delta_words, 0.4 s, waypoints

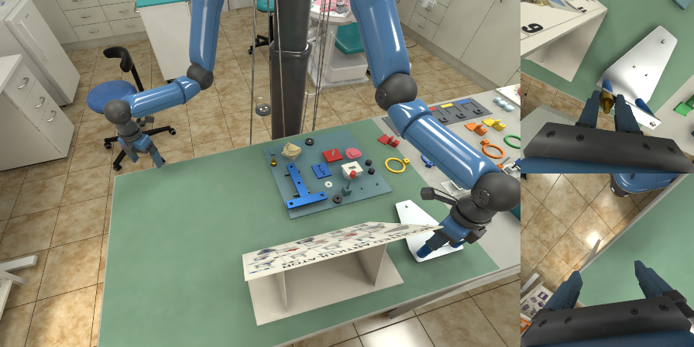R -448 695 620, 0 100 0, 96 0 -29, 94. L 437 648 275, 0 100 0, 81 0 59, 29. Base. Camera 761, -3 79 62, 100 4 0

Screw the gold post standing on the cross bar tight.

R right 0 L up 1 ccw 21 close 10 B500500500
